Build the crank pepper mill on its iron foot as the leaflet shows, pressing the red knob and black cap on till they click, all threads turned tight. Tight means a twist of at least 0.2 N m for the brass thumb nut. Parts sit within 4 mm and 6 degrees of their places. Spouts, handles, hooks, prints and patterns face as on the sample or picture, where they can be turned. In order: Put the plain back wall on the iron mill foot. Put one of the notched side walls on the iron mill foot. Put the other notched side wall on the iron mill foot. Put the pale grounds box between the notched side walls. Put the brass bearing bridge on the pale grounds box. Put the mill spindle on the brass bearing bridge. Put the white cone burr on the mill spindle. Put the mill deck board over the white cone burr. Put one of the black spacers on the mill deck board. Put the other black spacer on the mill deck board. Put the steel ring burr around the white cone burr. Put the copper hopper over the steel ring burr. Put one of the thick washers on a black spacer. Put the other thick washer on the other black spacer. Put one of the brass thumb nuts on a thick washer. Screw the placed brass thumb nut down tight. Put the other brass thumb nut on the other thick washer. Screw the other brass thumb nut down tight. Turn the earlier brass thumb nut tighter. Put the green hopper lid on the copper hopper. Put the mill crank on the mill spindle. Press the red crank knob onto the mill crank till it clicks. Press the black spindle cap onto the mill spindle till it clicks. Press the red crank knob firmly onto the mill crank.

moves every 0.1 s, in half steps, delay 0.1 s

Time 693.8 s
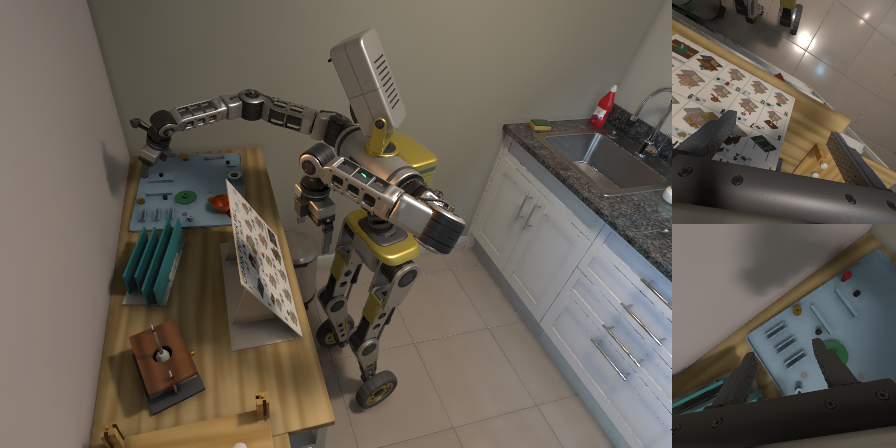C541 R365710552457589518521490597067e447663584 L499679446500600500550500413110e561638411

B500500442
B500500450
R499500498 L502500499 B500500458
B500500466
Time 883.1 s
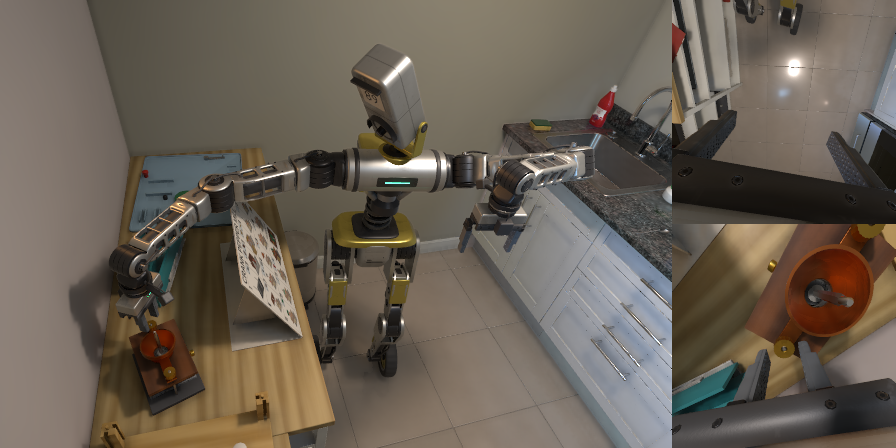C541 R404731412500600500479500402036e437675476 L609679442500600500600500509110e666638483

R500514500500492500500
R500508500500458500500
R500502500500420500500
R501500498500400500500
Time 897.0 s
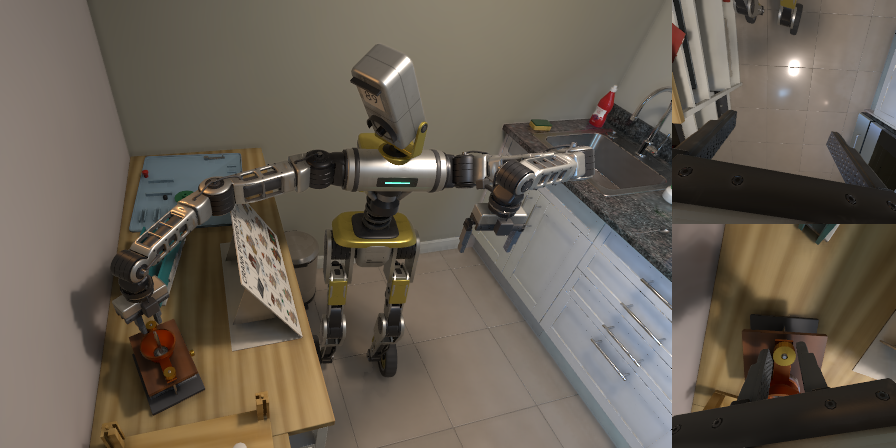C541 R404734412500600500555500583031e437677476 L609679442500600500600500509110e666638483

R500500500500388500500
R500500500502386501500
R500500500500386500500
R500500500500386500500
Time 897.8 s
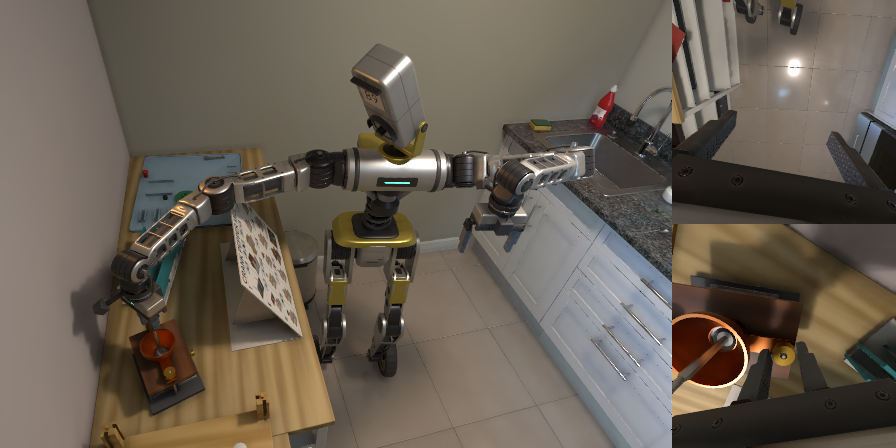C541 R404734412500600500412500548031e437677476 L609679442500600500600500509110e666638483

R500500500500386500500
R500500500500388500500
R500500500500388500500
R500500500500386500500
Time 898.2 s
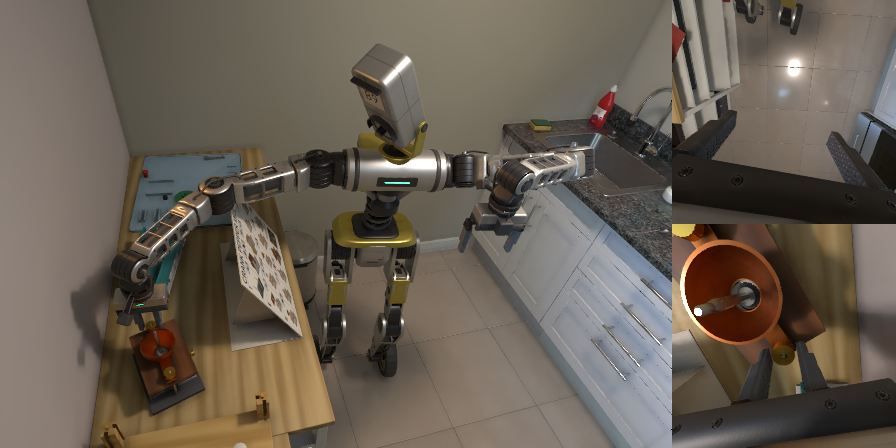C541 R404734412500600500405500468031e437677476 L609679442500600500600500509110e666638483

R500500500500386500500
R500500500500386500500
R500500500500388500500
R500500500500388500500
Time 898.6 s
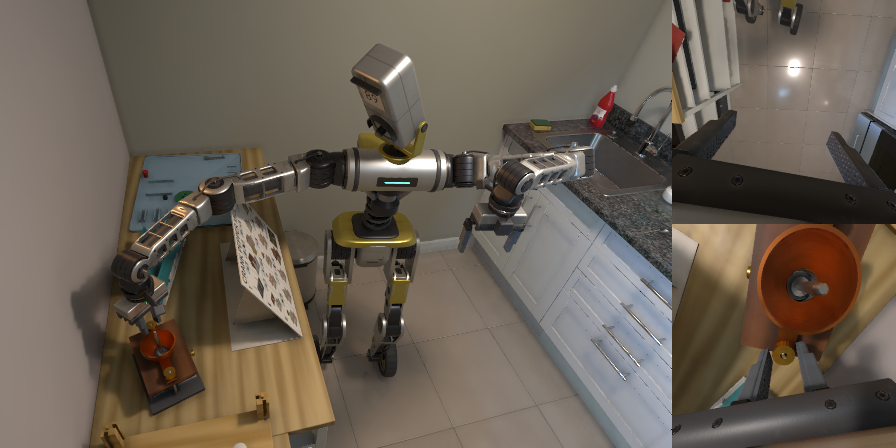C541 R404734412500600500460500408031e437677476 L609679442500600500600500509110e666638483

R500500500500386500500
R500500500500386500500e499494502
R500500500500386500500
R500500500500388500500
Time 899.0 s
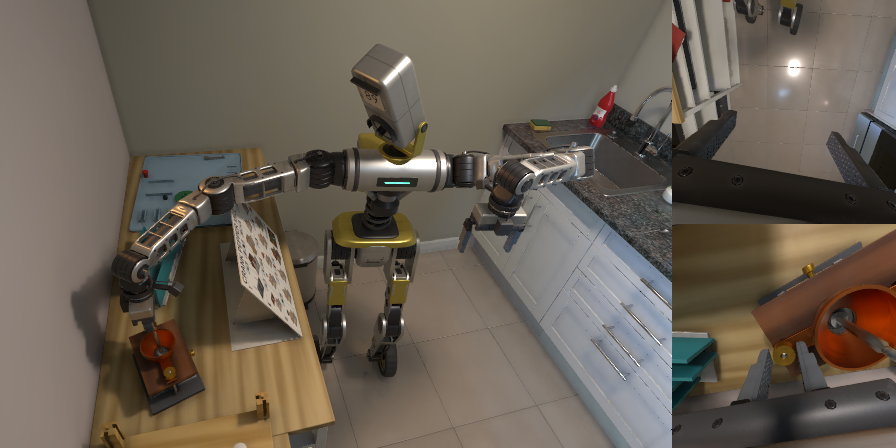C541 R404734412500600500541500409031e437677476 L609680442500600500600500509110e666638483

R500500500500412500500
R500500500500456500500
R500500500500488500500
hold
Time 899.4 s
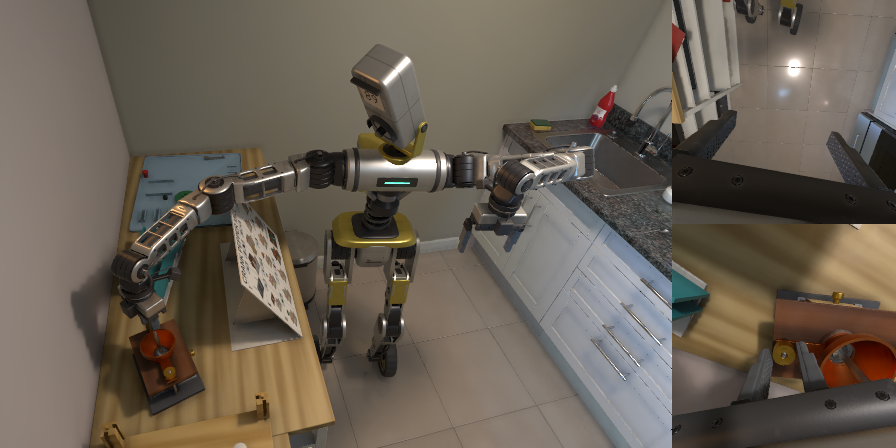C541 R404734412500600500580500440031e437677476 L609679442500600500600500509110e666638483

R500500500500500500491
hold
hold
hold
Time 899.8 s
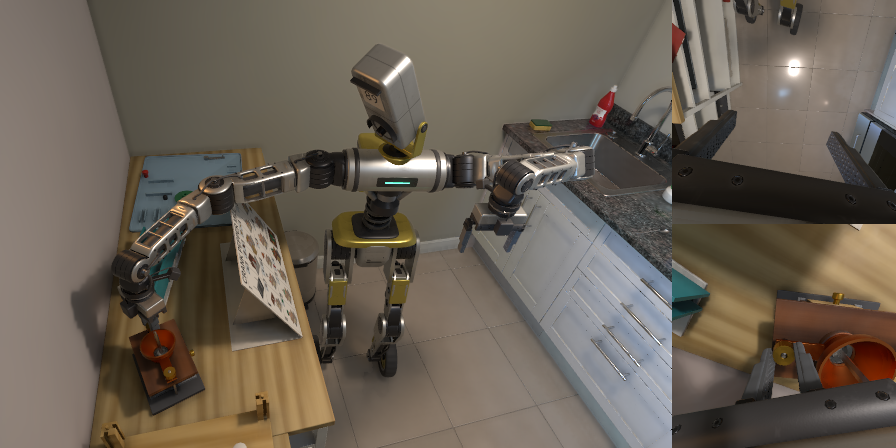C541 R404734412500600500580500440025e437677476 L609679442500600500600500509110e666638483

R499500502500526500500
R499500502500570500500
R499500502500602500500
R500500500500612500500
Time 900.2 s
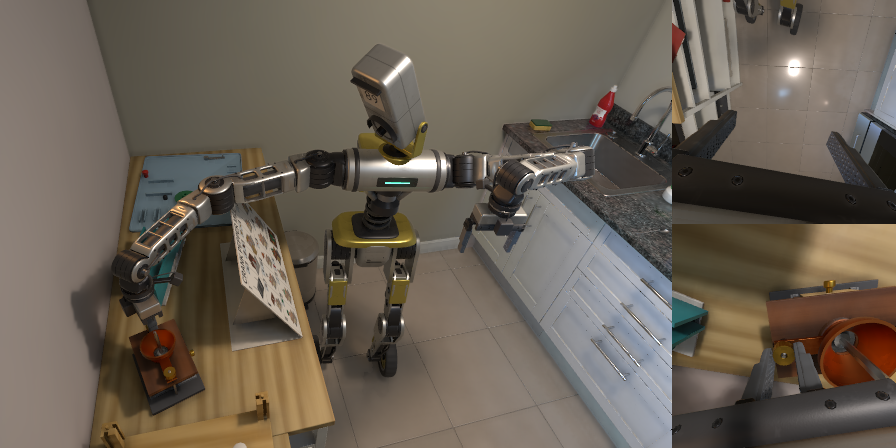C541 R404734412500600500556500417025e437677477 L609679442500600500600500509110e666638483

R500500500500612500500
R500500500500612500500
R500500500500614500500
R498500499500614500500
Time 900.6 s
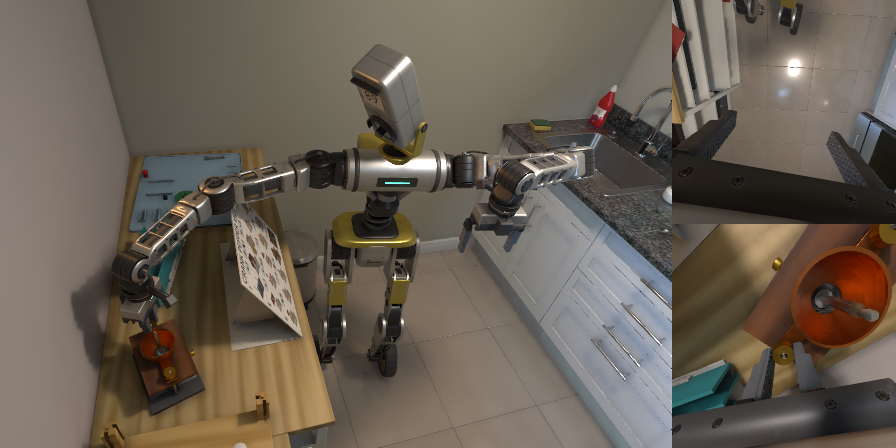C541 R404734412500600500478500403025e437677477 L609679442500600500600500509110e666638483

R498500499500614500500
R498500499500614500500e502494501
R498500499500612500500
R498500499500612500500
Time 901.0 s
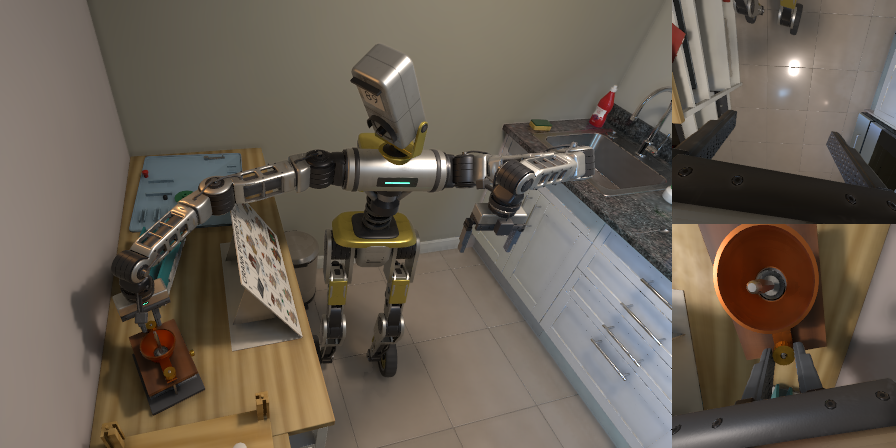C541 R404734412500600500413500451025e437677476 L609679442500600500600500509110e666638483

R498500499499614502500
R498500499499614502500
R498500499499614502500
R498500499500614500500
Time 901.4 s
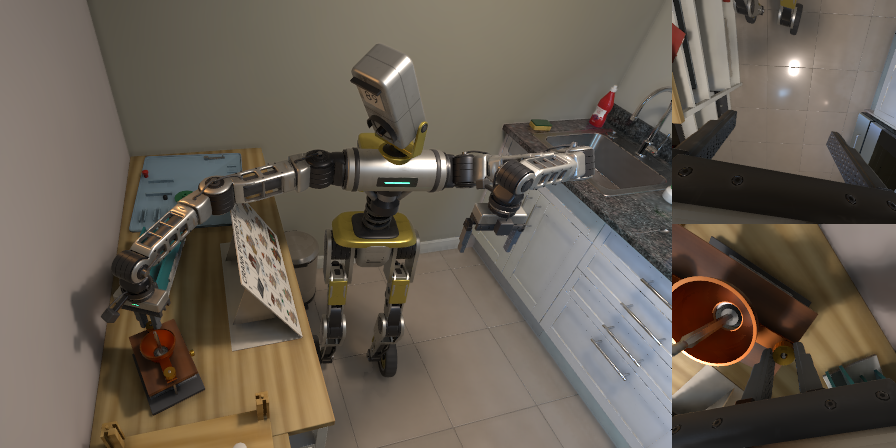C541 R404734412500600500405500531025e437677476 L609679442500600500600500509110e666638483

R498498499500614500500
R498498499499612502500
R498498499499612502500
R497498500500614500500
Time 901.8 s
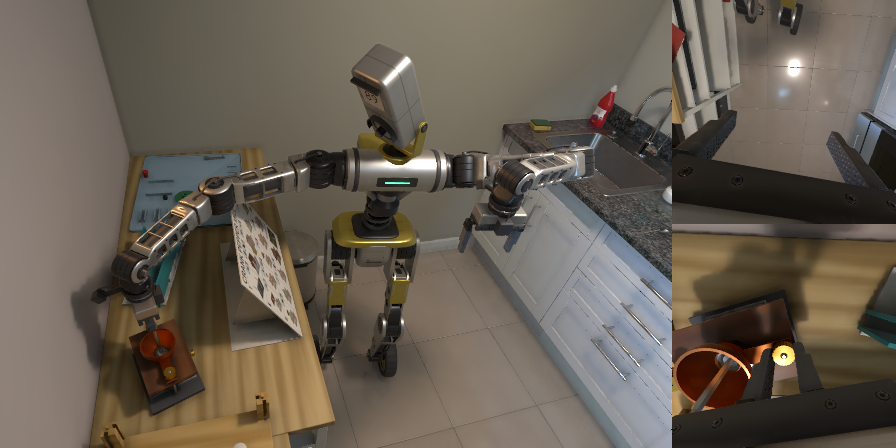C541 R404734412500600500458500591025e437677476 L609679442500600500600500509110e666638483

R497498500500614500500
R497498500500614500500
R497498500499614502500e496492502
R497498500499614502500
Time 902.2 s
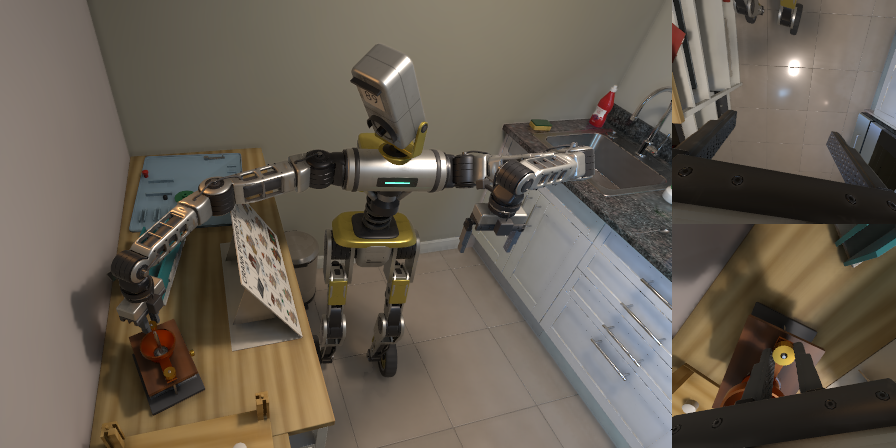C541 R404734412501600500539500592025e437677476 L609679442500600500600500509110e666638483

R497498500500614500500
R497498500500614500500
R497498500500614500500
R497498500500614500500
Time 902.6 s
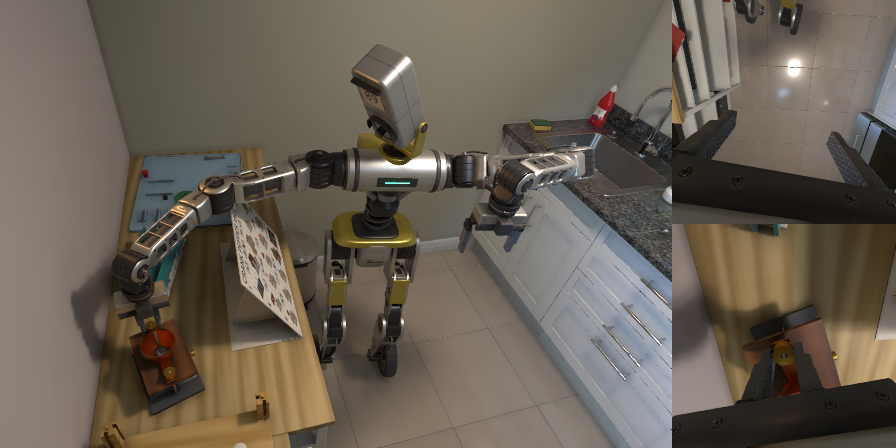C541 R404734412500600500594500533025e437677476 L609679442500600500600500509110e666638483

R497498500500588500500
R497498500500544500500
hold
hold
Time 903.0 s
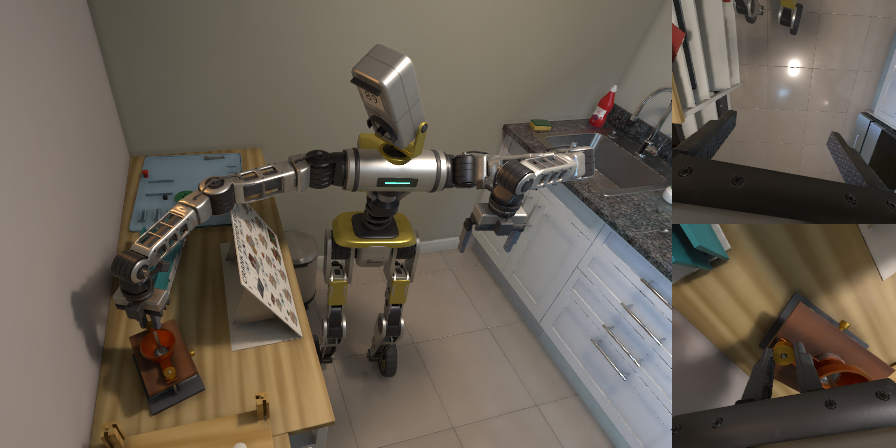C541 R404734412500600500599500483025e437677476 L609679442500600500600500509110e666638483

R497498500500500500510
R497500500500500500506
R500500500
hold
